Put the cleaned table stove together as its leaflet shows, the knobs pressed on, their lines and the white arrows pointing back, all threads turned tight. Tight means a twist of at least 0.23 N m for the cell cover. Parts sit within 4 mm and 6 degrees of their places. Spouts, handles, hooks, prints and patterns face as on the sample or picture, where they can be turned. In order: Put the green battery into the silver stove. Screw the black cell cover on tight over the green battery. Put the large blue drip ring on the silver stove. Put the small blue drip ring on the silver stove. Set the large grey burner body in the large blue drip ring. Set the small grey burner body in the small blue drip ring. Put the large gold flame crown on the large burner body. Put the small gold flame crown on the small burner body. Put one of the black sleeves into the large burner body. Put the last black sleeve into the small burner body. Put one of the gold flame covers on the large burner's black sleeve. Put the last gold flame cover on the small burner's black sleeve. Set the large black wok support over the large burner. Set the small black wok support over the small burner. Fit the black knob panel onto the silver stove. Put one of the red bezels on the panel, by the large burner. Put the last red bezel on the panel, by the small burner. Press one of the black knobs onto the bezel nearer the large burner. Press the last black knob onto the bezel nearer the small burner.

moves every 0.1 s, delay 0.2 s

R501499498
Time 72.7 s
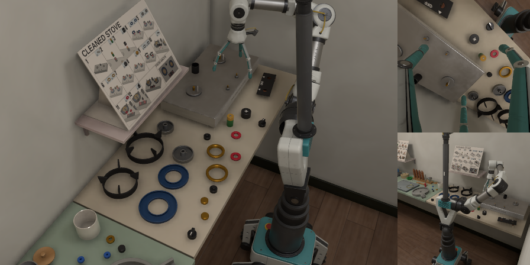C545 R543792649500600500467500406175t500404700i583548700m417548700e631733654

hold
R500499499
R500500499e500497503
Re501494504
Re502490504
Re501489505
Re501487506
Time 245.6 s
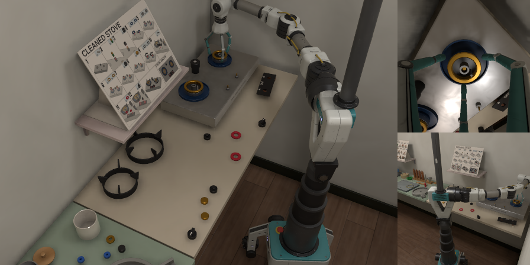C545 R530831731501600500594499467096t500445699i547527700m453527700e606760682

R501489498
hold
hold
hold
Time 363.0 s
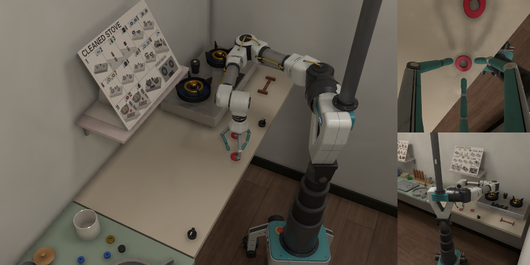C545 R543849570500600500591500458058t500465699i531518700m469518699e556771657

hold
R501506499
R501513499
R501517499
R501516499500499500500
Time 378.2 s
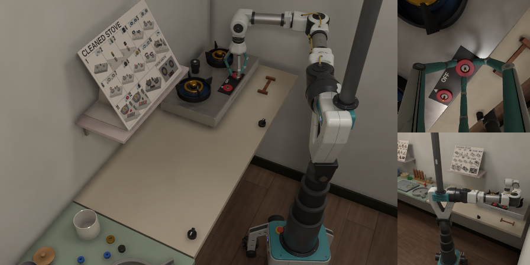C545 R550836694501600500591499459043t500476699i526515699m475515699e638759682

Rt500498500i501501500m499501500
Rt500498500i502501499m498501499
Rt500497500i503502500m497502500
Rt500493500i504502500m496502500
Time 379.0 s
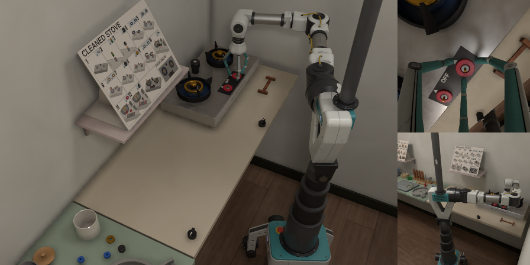C545 R550837694501600500591499459057t500466699i531518699m470517699e638759682

R500473493i499499500
R497462484500499501500
R494462468500496500500
R490473450500494500500
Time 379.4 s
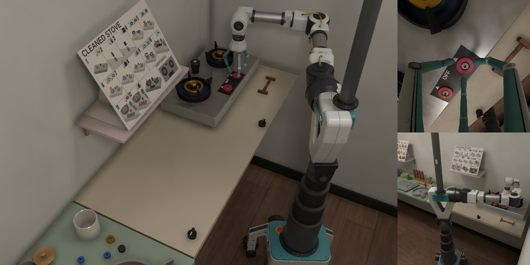C545 R550832693500600500591499459054t500467699i529517699m471517699e638759682

R488488437500492500500
R487498430500491500500
R486503428499490500500
R486505427499490500500
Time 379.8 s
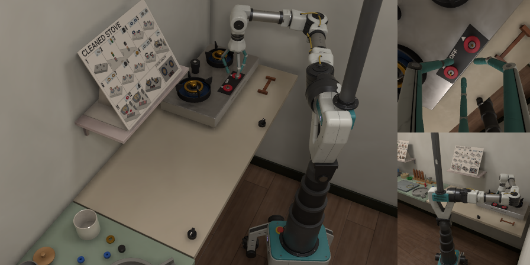C545 R546824678500600500594500465054t500467699i529517699m471517699e636759683

R486507427499489500500
R486507427500489500500
R486507427500490500500
R486506427499490500500
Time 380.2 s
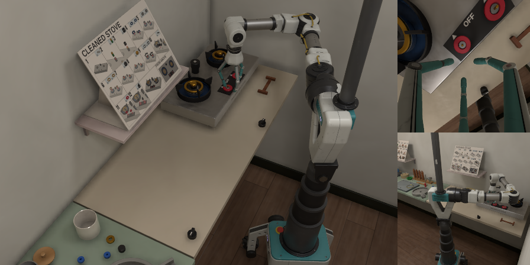C545 R542826654500600500597500476054t500467699i529517699m471517699e627760684

R486507427499490500500e448507496
R486507427499490500500
R486506428500490500500
R486506428500490500500
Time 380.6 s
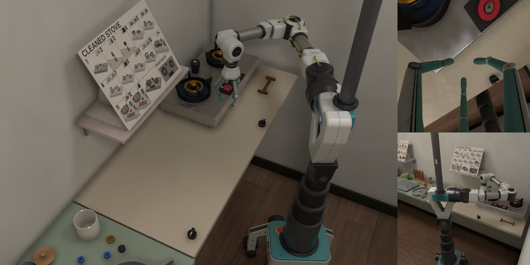C545 R537829631500600500599500488054t500467699i529517699m471517699e610763683

R487506428500490500500
R487507427499490500500e437508475
R486507427499490500500e436507469
R486506427499490501500
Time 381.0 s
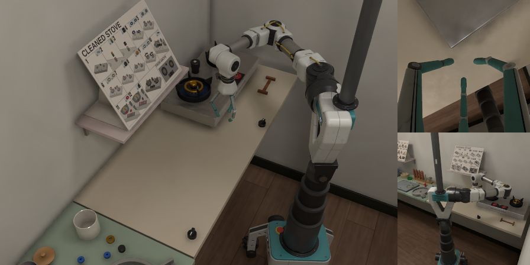C545 R532831608500600500600500499054t500467699i529517699m471517699e589766678

R486506427500490501500
R487506427500490501500
R487507427500490500500
R486507427499490500500
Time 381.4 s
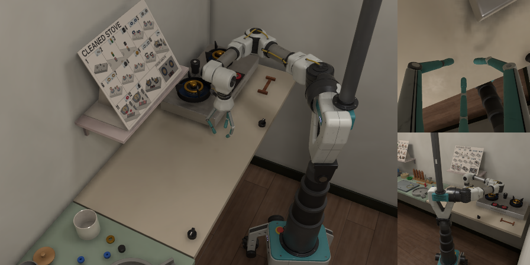C545 R527834584500600500599500510054t500467699i529517699m471517699e566768666

R486507428499489501500e453506446
R486506428499489501500e457504444
R486506428500490501500e460503441
R486506427500490501500e464504438
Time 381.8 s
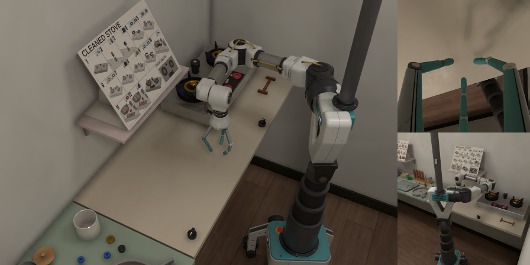C545 R522836561500600500598500522054t500467699i529517699m471517699e548771648

R486507428500490501500e469505438
R487507429499490501500e474504438
R489506437499491500500
R491504449499492500500
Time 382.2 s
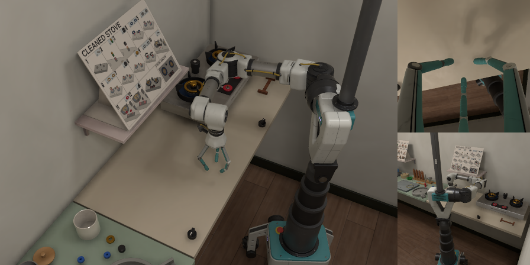C545 R517839537500600500594500533054t500467699i529517699m471517699e535772626

R494502465
R497501481500497501500
hold
hold
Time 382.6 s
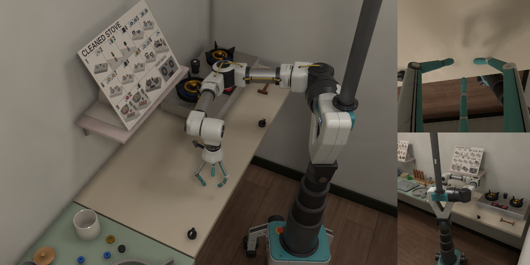C545 R514840521501600500591499541054t500467699i529517699m471517699e529773610

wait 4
R501500499
hold
hold
B502503500
B507514501
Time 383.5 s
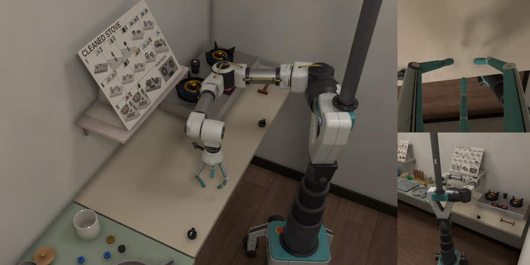C545 R514841521500600500591500541054t500467699i529517699m471517699e529773608

B514528501
B519540501
B523548502
B523549503
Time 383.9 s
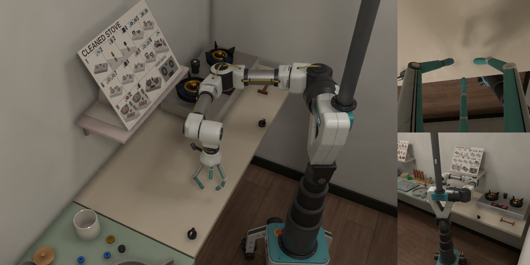C545 R511840517500600499591501541054t500467699i529517699m471517699e525773602

B521543502
B517532502
B510518501
hold
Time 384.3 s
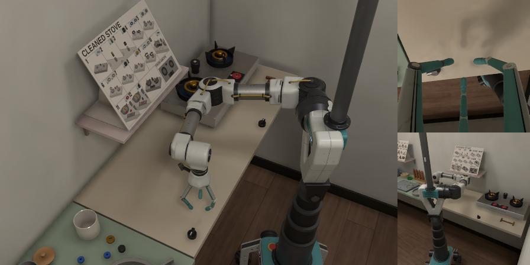C545 R500841492500600501591500542054t500467699i529517699m471517699e514773580

hold
hold
hold
hold
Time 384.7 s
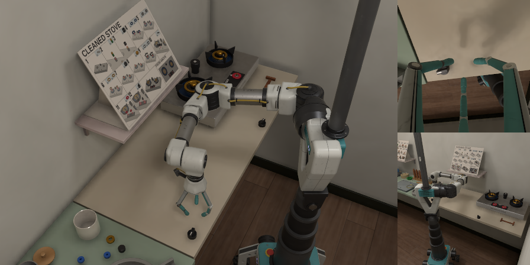C545 R498841489500600500591500542054t500467699i529517699m471517699e512773578

hold
hold
hold
hold
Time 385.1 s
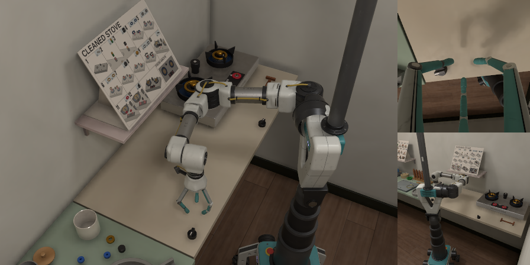C545 R498841490500600500591500542054t500467699i529517699m471517699e512773577

hold
R500497493500498500500
R498495485500497500500
R495491472500496500500
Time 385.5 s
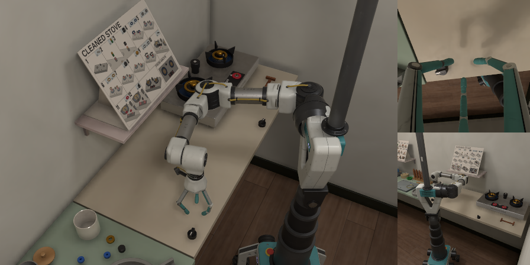C545 R498841489500600500591500542054t500467699i529517699m471517699e512773577

R493490461500495500500
R492496455500495500500
R493504455500495501500
R495513467500496501500
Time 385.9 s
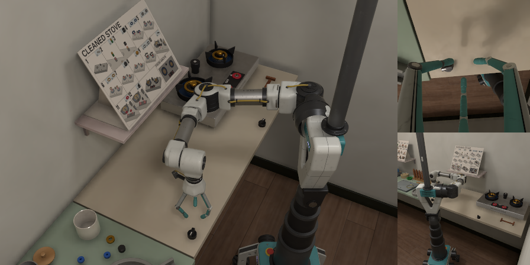C545 R497839482500600500589500546054t500467699i529517699m471517699e510772570

R498517481500497501500
R499513493
R501507498
hold
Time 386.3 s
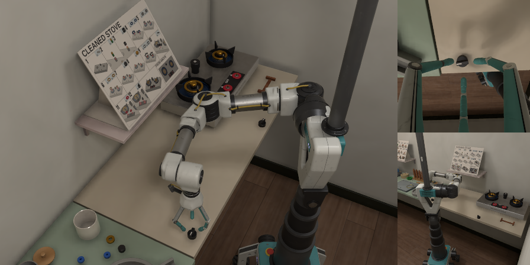C545 R494842471500600500587500550054t500467699i529517699m471517699e510772558

hold
hold
hold
hold
hold
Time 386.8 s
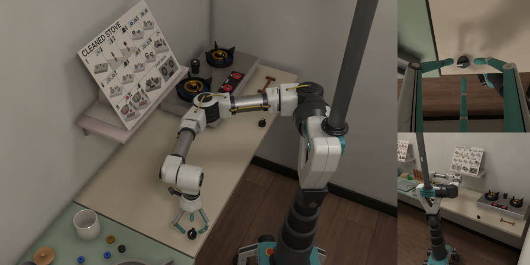C545 R494844470500600500586500551054t500467699i529517699m471517699e510773558

R501499498
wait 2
R501505498
R501511498
R501520498
R500525498
R501524499
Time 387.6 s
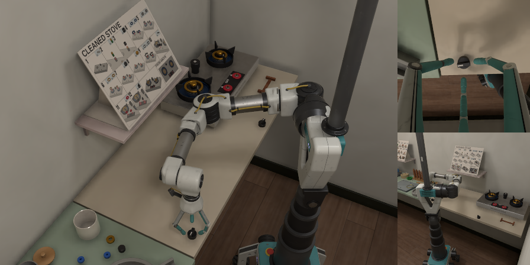C545 R494846470500600500586500551054t500467699i529517699m471517699e510774558

R501519499
R501510499500499500500
hold
R501501499
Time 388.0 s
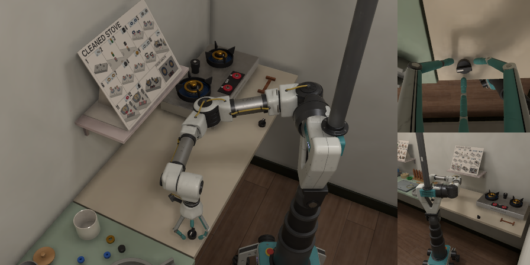C545 R494853470500600500586500551054t500467699i529517699m471517699e510778557

hold
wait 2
Rt500505500i496498500m504498500
hold
Rt500505500i496498500m504498500
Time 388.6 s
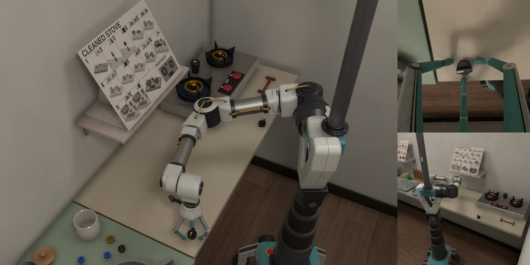C545 R494854470500600500586500551054t500467699i529517699m471517699e510779557

Rt500505500i496498500m504498500
Rt500505500i496498500m504498500
Rt500505500i496497500m504498500
Rt500505500i496497500m504498500
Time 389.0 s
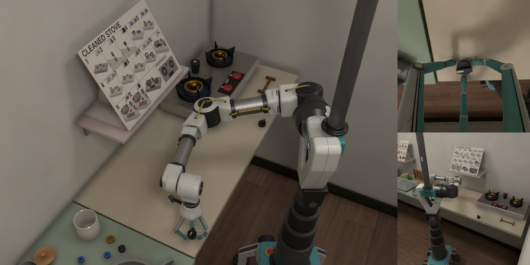C545 R494854470500600500586500551041t500474699i524514699m476514699e510779557

Rt500505500i496497500m504498500
Rt500499500i501500500m504497500
Rt500504498i494497498m505497498
Rt500510497i487492496m511493496
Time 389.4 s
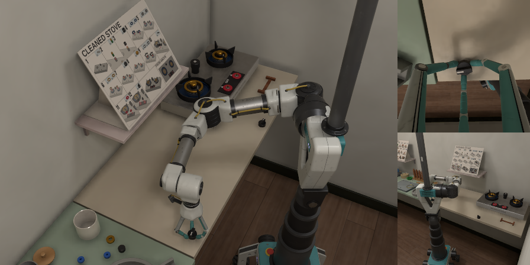C545 R494854470500600500586500551032t500479700i520512700m480512700e510779557

Rt500512496i485492495m512493495
R501494500t500511497
R501485500500501500500
R503476509500503500500i487491496m512492496
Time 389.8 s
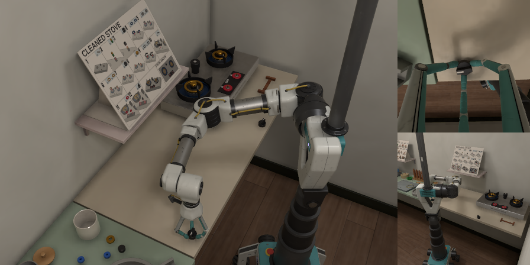C545 R494854470500600500586500551030t500480699i520511699m482511699e510779557

R507469525500507500500
R511470543500511500500
R515476558500514500500
R516482567501516500500
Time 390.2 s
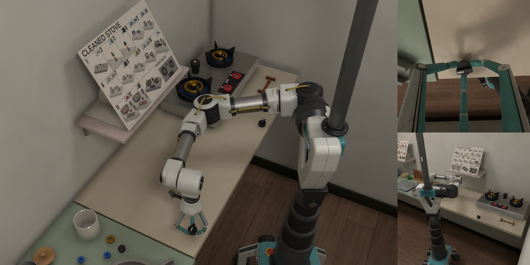C545 R495848473500600500587500549030t500480699i519512699m482511699e510776560

R517487570501517499500
R518489571501517499500i485491495m513492496
R518491571501517499500i486491495m512493496
R518491570501517500500
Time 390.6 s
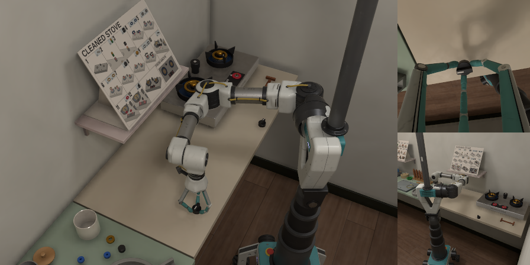C545 R499841493499600500594501533030t500480699i519512699m482511699e513773581

R518491570501517500500
R518491570500518499500
R518491571500518499500
R518491571501517499500
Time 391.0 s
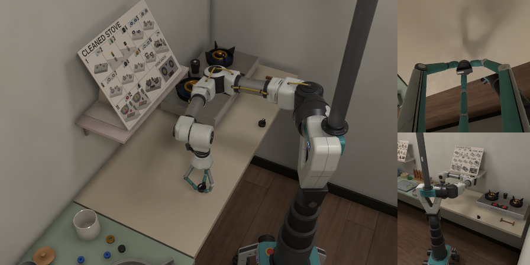C545 R504839517499600500599501515030t500480699i519512699m482511699e521772603

R518490570501517500500
R518491570501517499500
R518491570501517499500
R517491571501517499500
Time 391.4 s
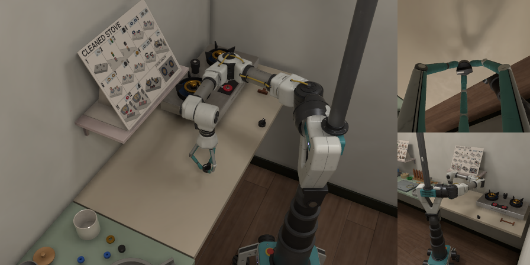C545 R510836540500600500600500495030t500480699i519512699m482511699e537771624

R517491571501517500500
R518490570500517500500
R518490570500517500500
R518490570501518500500
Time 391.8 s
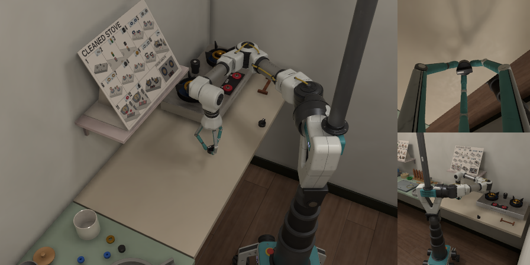C545 R515834564500600500597500475030t500480699i519512699m482511699e558769641

R517490571501518500500
R518490570501518499500
R518490571501517499500
R518490570501517500500
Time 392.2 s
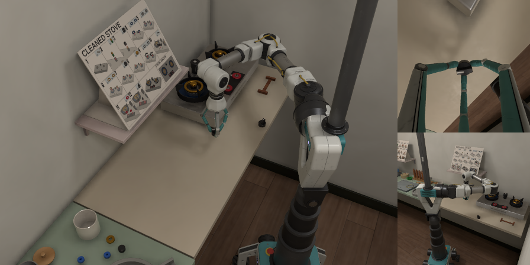C545 R520831587500600500590500457030t500480699i519512699m482511699e582765650

R517491571501517500500
R517491570500517500500e555491501
R517490571501517500500e549495499
R517490571501517500500
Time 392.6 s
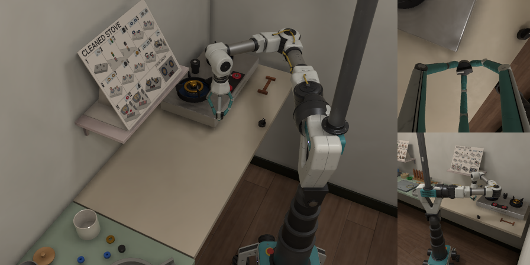C545 R525828611501600500580499440030t500480699i519512699m482511699e603761653

R518490571501517500500
R518491570501518500500
R518491570501518500500
R518493570501517500500
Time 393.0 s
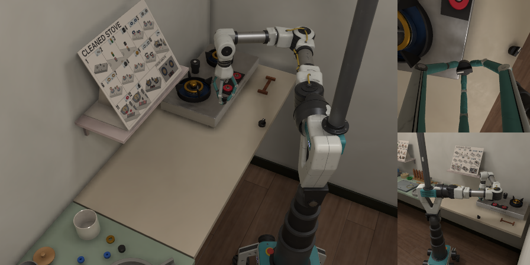C545 R530825634501600500567499426030t500480699i519512699m482511699e617759653

R518497569501517500500
R515505559501516500500e510500498
R511513542501513500500e505501499
R507515524501509500500e502504500
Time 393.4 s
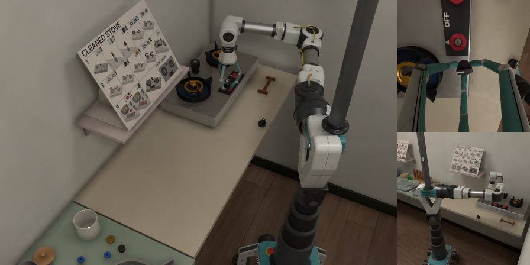C545 R536823658501600499551499414030t500480699i519512699m482511699e624758652

R504511510t500509498i486490495e500502500
hold
hold
hold
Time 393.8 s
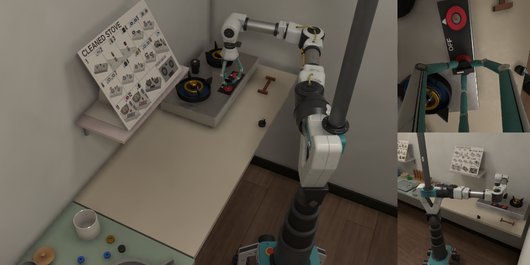C545 R538828669501600500540499408030t500480699i519511699m482511699e626758651

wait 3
R500498498
hold
hold
R499500498500502501500
R499502498500504501500
R499504499500504501500
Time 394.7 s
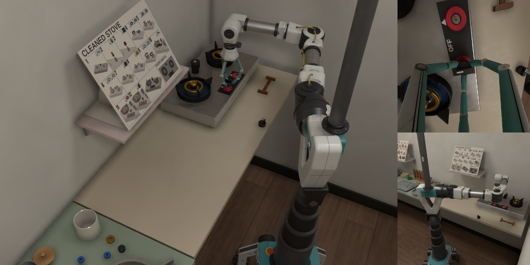C545 R538828669501600500540500408030t500479699i520511699m482511699e626758651

R500505499
R501507499
R501508499
hold
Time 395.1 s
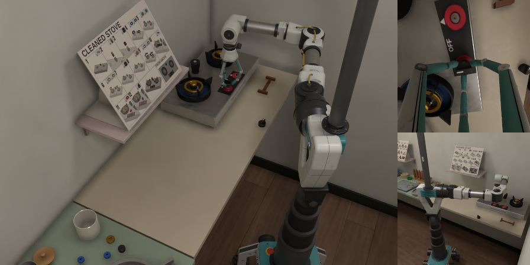C545 R537830669500600500537500407030t500479699i520511699m482511699e626758651

Rt500511497i485492495m512492496
R501500498
hold
Ri485491495m513492496
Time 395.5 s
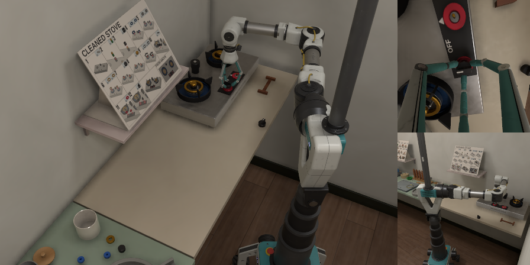C545 R538832669500600500536500407030t500479699i520511699m482511699e626758651

hold
R500499499t500518495i477486491m521487492
R500501499500499500500t500526491i467480485m531482486
R500503499t500524491i469481486m529483487
R501505498
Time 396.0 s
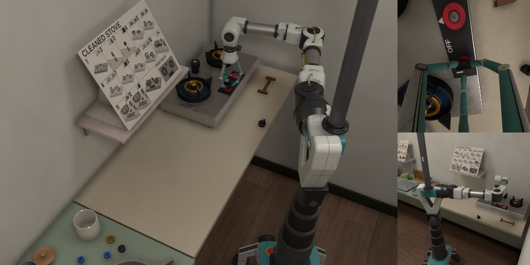C545 R538832669500600500536500407029t500480699i519511699m482510699e626758651

R501506498i468481486
R501507498m528482487
R500509498t500527490i464479483m532480485
R500512499t500531488i460477480m536478482
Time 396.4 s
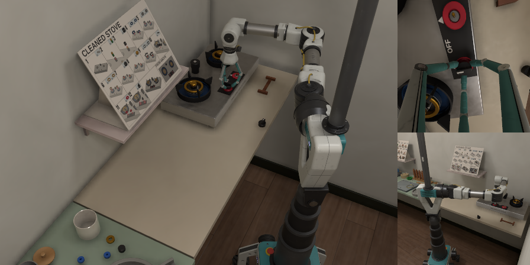C545 R538834669500600500537500407028t500480698i519511699m483511698e626758651

R500512499t500534487i456475478m540476480
Rt500535486i457476478m540476479
R500508499
R500502499t500534486
